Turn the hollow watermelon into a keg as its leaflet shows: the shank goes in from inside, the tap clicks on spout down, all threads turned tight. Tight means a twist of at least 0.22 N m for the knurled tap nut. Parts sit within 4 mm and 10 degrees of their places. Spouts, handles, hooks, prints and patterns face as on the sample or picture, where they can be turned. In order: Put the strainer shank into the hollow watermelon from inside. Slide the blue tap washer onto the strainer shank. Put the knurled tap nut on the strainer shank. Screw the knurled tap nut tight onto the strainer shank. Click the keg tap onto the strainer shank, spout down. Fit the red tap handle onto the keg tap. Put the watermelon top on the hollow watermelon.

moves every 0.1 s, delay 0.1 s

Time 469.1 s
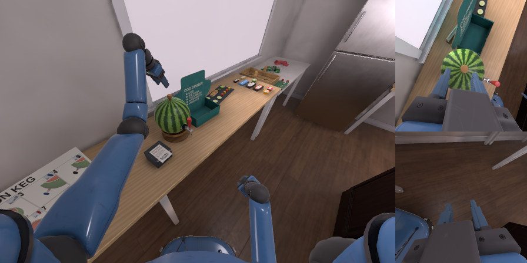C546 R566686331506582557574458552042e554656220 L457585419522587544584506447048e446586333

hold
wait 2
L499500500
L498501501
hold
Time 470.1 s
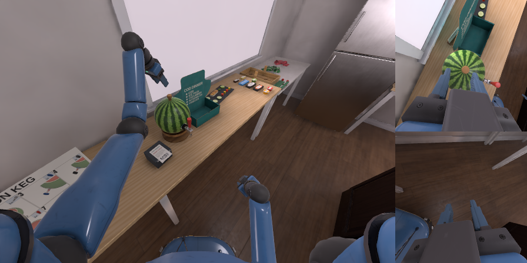C546 R566686331506582557574458552042e554656220 L456583420522586546585507447048e445586333

hold
hold
hold
hold
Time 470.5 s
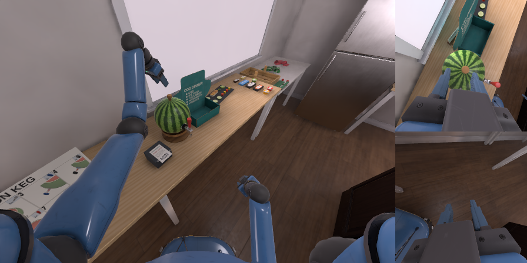C546 R566686331506582557574458552042e554656220 L456583420522586546585507447048e445586333

hold
hold
hold
hold
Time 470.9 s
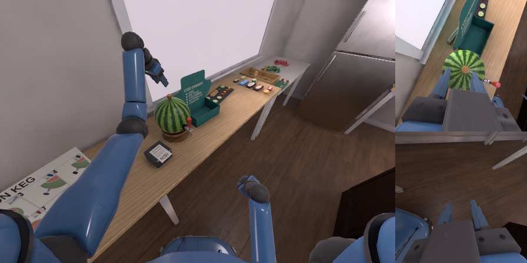C546 R566686331506582557574458552042e554656220 L456583420522586546585507447048e445586333

done
